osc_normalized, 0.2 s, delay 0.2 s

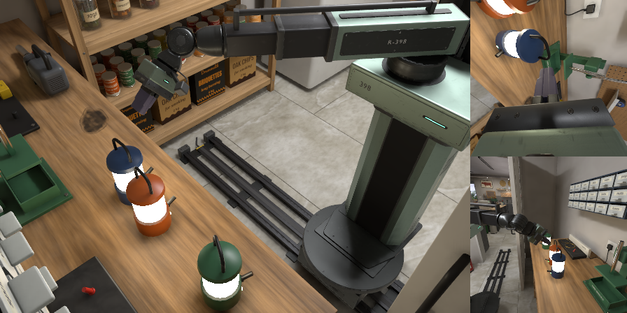R 678 -357 1157, 78 2 -62, 62 1 78, 0. Camera 1003 357 1751, -46 -52 -72, -75 67 -1

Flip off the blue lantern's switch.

[0.000, 0.001, -0.129, 0.000, 0.000, 0.000, 1.00]
